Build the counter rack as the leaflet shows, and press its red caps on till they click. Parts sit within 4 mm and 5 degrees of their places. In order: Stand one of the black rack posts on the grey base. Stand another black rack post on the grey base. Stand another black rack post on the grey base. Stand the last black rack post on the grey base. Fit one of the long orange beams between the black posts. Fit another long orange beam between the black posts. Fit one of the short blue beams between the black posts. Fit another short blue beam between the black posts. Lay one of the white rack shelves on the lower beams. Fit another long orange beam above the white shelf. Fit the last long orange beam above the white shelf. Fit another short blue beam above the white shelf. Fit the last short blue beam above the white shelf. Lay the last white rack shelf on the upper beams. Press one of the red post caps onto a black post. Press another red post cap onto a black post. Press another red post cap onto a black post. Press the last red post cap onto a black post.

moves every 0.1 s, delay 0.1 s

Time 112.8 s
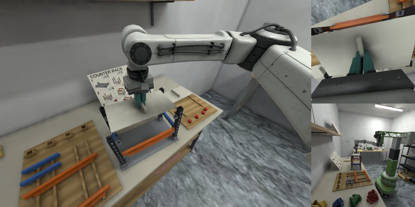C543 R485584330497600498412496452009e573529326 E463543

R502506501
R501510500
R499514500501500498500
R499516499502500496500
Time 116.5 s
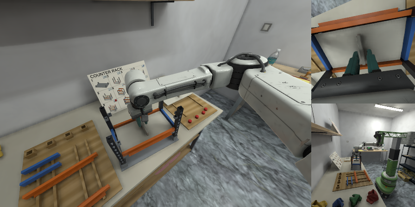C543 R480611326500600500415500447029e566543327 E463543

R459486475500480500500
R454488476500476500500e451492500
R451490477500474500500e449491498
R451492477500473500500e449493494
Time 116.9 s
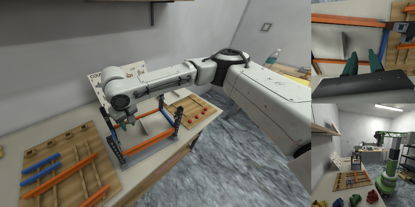C543 R464607317500600500434500425031e546541327 E463543

R451496477500473500500e448500491
R450498477500472501500e449500488
R452507476500472500500e450504485
R452508476500472500500e452505482
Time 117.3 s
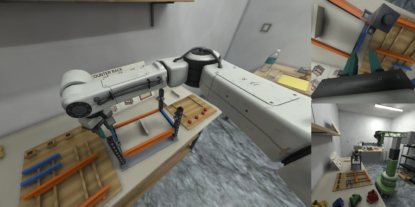C543 R443606308500600500469500405031e525541322 E463543

R454514475500472501500e455509480
R455518476500472501500e456509477
R456521476500473501500
R457523476500473500500
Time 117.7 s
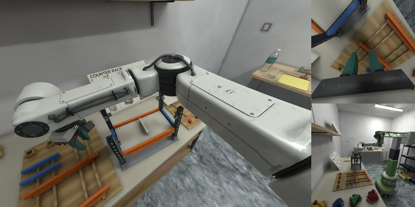C543 R423612298500600500510500400031e505544313 E463543

R458525476500473500500
R460525477500474501500
R465524480500477501500e468510466
R472520485501481501500
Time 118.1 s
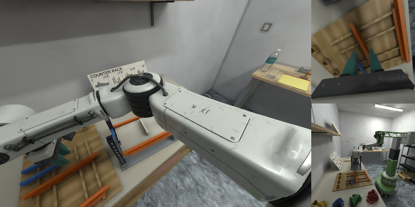C543 R406622288500600499547499412031e488550298 E463543

R481515490501487501500
R490511495500492501500
R495505499
R499501499500499500500
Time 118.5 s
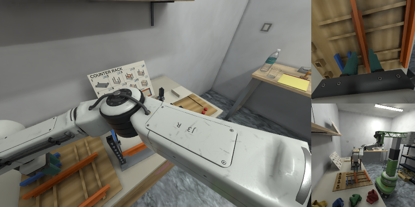C543 R399628284500600500562500421031e483553291 E463543

hold
hold
R501512501
R501524501
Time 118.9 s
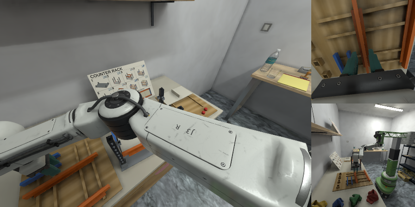C543 R398629284500600500562500421031e483554291 E463543

R501534500500501500500
R500534500
R500529500
R500519500e497507492
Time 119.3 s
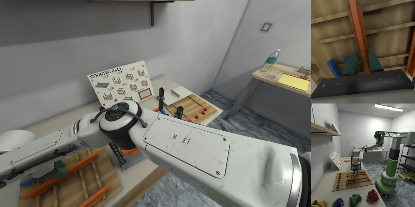C543 R399643284500600500561500421031e482562286 E463543

R500509500501500500500
hold
R501500500
R501500500500500500468
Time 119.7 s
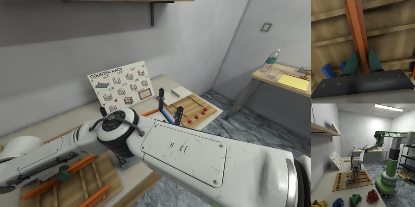C543 R399647284500600500561500421031e481563285 E463543

hold
hold
hold
R500499500
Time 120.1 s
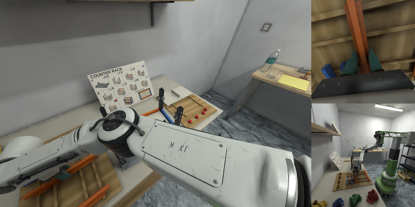C543 R399647284500600500561500421023e481563285 E463543

hold
hold
hold
R500497500
R500487500
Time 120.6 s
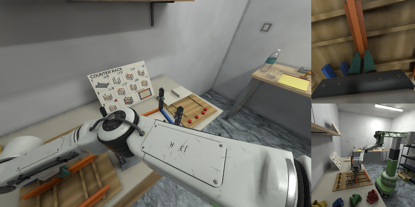C543 R399647284500600500561500421011e481563285 E463543

R501475500
R505471502499502501500
R511471505499503501500
R521466510499504500500e523481533
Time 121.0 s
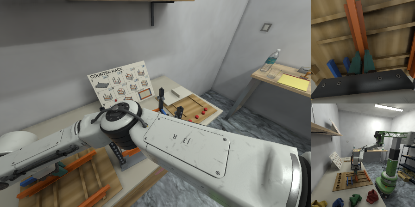C543 R400637285499600500560500420011e485558293 E463543

R529460514499503500500e528476538
R535458517499502500500e534475539
R536459517e537476535
R536459518500501500500e535478530
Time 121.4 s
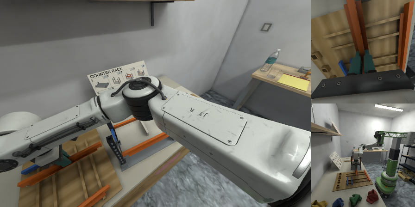C543 R412621291498600499557500418011e499547308 E463543

R536460519500502500500e537478527
R537462522e536477524
R537464524e538478522
R537465527499501499500
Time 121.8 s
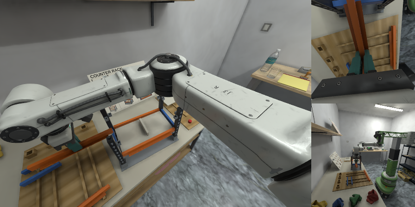C543 R428604299498600500555501417011e515537319 E463543

R537467529
R537470531499501500500e541482514
R537471533e542484512
R536473536500502500500e540485509
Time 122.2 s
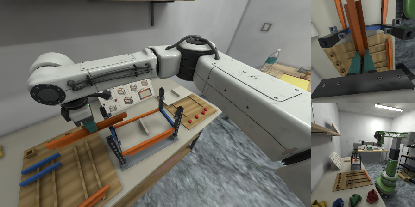C543 R444591311498600499554500416011e533531325 E463543

R535477537e538486506
R536478538500502500500
R536478538
R536481540500502500500
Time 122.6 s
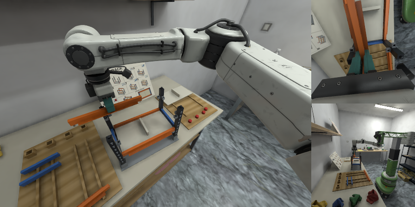C543 R459581327497600499552500414011e549526327 E463543

R534486540500502500500e529494501
R529496537499503501500e526497500
R523506531499503501500
R513516520500502500500
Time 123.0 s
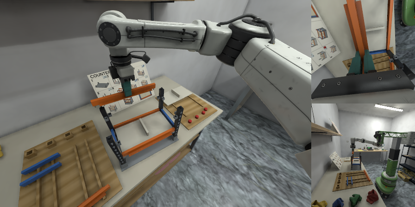C543 R472578343496600498549500413011e560526327 E463543

R505517508
R501511501
hold
hold
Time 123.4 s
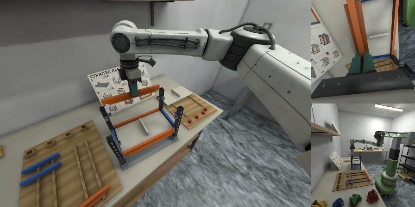C543 R475583347496600498548500412011e561529327 E463543

R500499500
R500500500
R501501500
R501503501499501500500
R501505501
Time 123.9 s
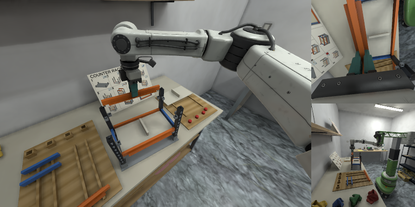C543 R475584347496600497547499412011e561530327 E463543

R501506500
R502504500
R503503501
R502506501
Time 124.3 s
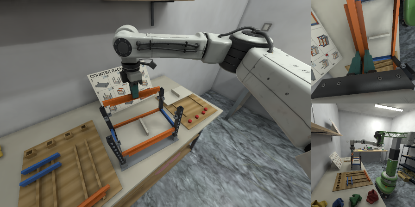C543 R476586347496600497547499412011e561531327 E463543

R501510500500500499500
R499513500501500498500
R498513500502500497500
R499511499502500497500e495499500
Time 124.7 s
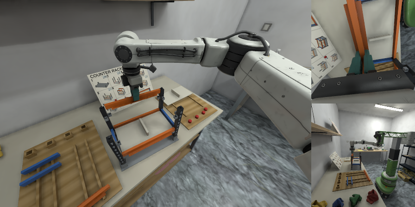C543 R476591348499600498547499412011e560533328 E463543

R500509499
R500507500
R500506500
R500505500
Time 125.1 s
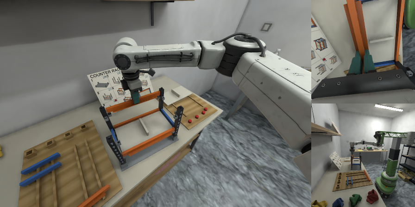C543 R476595348501600499547499412011e559534328 E463543

R500505499
R500505499
R500504500
hold
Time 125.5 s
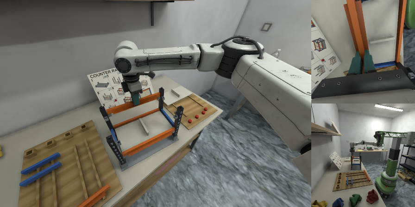C543 R476597347501600499547499412011e559536328 E463543

hold
R501501500500500500515
hold
hold
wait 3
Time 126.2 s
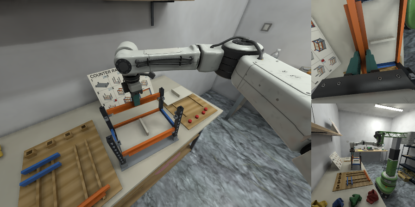C543 R476598348501600499547499412026e559536328 E463543

R500497499
R500487499
R499476499500500500506
R496473495
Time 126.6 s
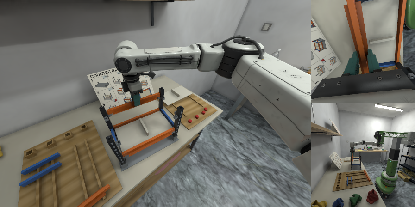C543 R476594347500600499547499412026e559533328 E463543

R492477488e495484499
R484485475
R476494464
R471503458
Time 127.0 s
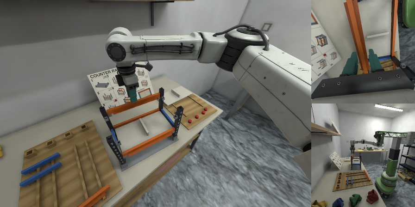C543 R471586340501600499547499412032e554529327 E463543

R471508457e474503499
R471511457e473503498
R471512457e471505497
R472514457e468506495
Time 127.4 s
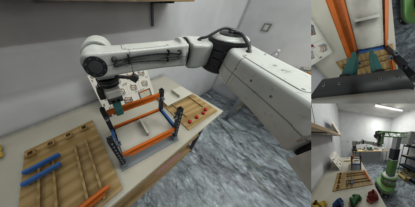C543 R458591322501600500547499412032e542532327 E463543

R473515457500499501500
R475517456500498501500
R476517456500498500500
R478520456500498500500e467511490
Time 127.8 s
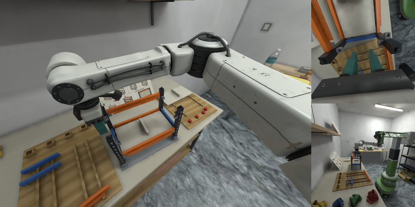C543 R447596304500600500549500413032e528535324 E463543

R479521456500497500500e468510489
R481522457500497501500
R481523457500496501500
R482524456499496500500
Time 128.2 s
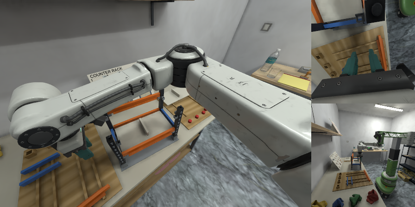C543 R438605285500600500552500415032e515540318 E463543

R483525456500496500500e469513482
R484526457500496501500
R484525457500496501500
R484526458500496500500
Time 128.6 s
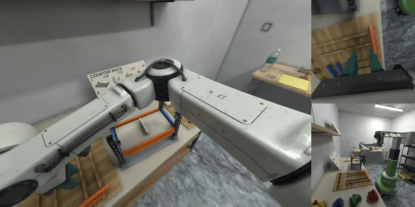C543 R430617267500600500557500418032e502547310 E463543

R485526461500496500500
R489522470500497501500
R493517481500498501500e488508487
R496509491
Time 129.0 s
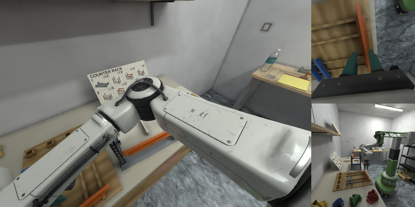C543 R425627252500600500561500421032e493553302 E463543

hold
hold
hold
hold
R501511500
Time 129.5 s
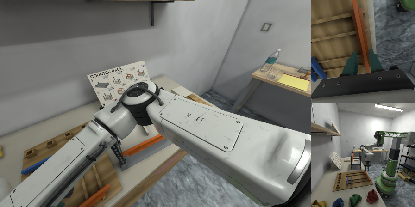C543 R424629251500600500562500421032e492554301 E463543

R502523500
R502533500500500499500
R500534500
R500529500e499514494
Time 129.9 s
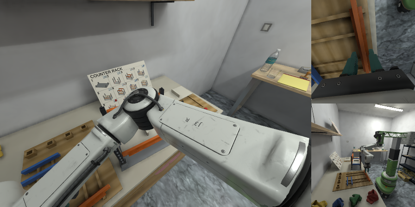C543 R424639251501600500562499421032e492562299 E463543

R500519500e499508496
R500509501
R500503500
hold
